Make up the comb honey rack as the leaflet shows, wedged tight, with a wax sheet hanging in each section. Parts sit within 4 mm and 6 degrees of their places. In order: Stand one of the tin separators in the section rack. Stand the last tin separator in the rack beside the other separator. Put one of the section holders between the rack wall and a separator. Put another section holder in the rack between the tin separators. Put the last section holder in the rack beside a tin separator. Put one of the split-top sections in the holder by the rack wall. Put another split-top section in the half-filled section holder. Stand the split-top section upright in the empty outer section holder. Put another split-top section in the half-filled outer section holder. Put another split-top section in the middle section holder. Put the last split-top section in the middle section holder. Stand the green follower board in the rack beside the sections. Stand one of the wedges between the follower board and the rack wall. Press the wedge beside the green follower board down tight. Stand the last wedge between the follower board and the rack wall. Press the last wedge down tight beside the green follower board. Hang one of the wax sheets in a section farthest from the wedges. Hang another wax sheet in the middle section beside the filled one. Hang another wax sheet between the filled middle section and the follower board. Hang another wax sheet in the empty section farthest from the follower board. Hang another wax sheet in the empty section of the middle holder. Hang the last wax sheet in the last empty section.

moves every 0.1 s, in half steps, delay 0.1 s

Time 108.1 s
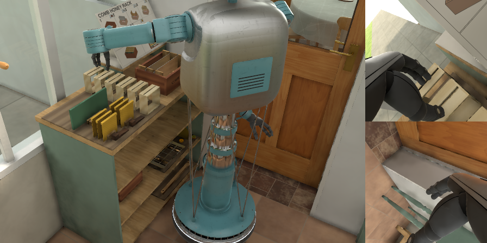C536 R615807641538552424577527558096t515488623i521606624m504606625e603706665 L401721667501600499579498438055t515488625i524418626m506418626e419650581

L441512522503480504500
L468508513502490502500
hold
hold
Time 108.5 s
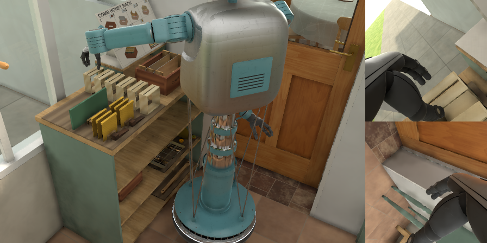C536 R615807641538552424577527558096t515488623i521606624m504606625e603706665 L390723671501600500586500449055t515488625i524418626m506418626e419653588

L502500500500500502500
hold
hold
L500516500
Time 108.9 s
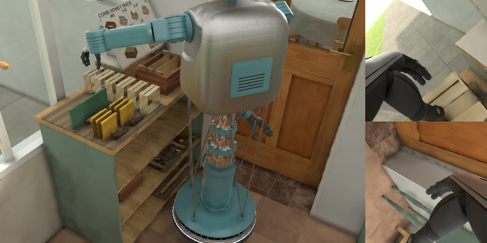C536 R615807641538552424577527558096t515488623i521606624m504606625e603706665 L390723671500600500586500449055t515488625i524418626m506418626e419653588

L500530502
L500536502
L500532502498500500500
L502520500
